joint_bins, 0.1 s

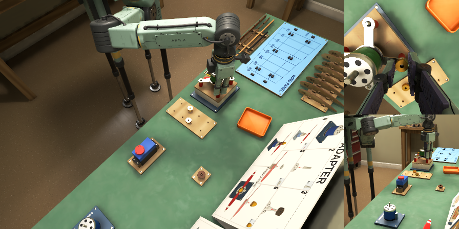R joints 49 115 -81 96 116 -95 165, 720 28 967, 0 0 -100, 90 -43 0, 20. Torso joints 592. Camera 1095 -364 1648, -47 24 -85, 56 83 -8

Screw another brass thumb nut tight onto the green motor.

128 127 129 128 127 127 106 75 127
